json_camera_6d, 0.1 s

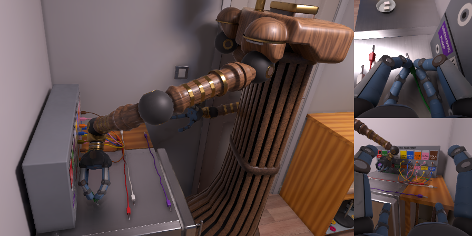R 1 -33 1510, -82 1 -57, -54 31 78, 195, tips 0 -110 179, 109 0 179, 0 109 179, -109 0 179. L -324 306 997, 6 95 -31, -55 -23 -81, 14, tips 0 15 175, 15 0 175, 5 -18 177, -19 3 176. Base. Camera 810, 10 -89 -45
{"right": {"position": [0.001, -0.033, 1.510], "rotation": [-0.182, -0.952, 0.245, -0.544, 0.306, 0.781], "gripper": 0.195, "thumb": [0.000, -0.110, 0.179], "index": [0.109, 0.000, 0.179], "middle": [0.000, 0.109, 0.179], "ring": [-0.109, 0.000, 0.179]}, "left": {"position": [-0.324, 0.306, 0.997], "rotation": [0.836, -0.215, -0.504, -0.545, -0.227, -0.807], "gripper": 0.014, "thumb": [0.000, 0.015, 0.175], "index": [0.015, 0.000, 0.175], "middle": [0.005, -0.018, 0.177], "ring": [-0.019, 0.003, 0.176]}, "base": [0.000, 0.000, 0.000]}

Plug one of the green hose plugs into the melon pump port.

{"right": {"position": [0.001, -0.033, 1.510], "rotation": [-0.182, -0.952, 0.247, -0.544, 0.307, 0.781], "gripper": 0.195, "thumb": [0.000, -0.110, 0.179], "index": [0.109, 0.000, 0.179], "middle": [0.000, 0.109, 0.179], "ring": [-0.109, 0.000, 0.179]}, "left": {"position": [-0.322, 0.287, 0.993], "rotation": [0.836, -0.218, -0.504, -0.545, -0.225, -0.807], "gripper": 0.000, "thumb": [0.000, 0.015, 0.175], "index": [0.012, 0.000, 0.174], "middle": [0.000, -0.012, 0.173], "ring": [-0.012, 0.000, 0.173]}, "base": [0.000, 0.000, 0.000]}
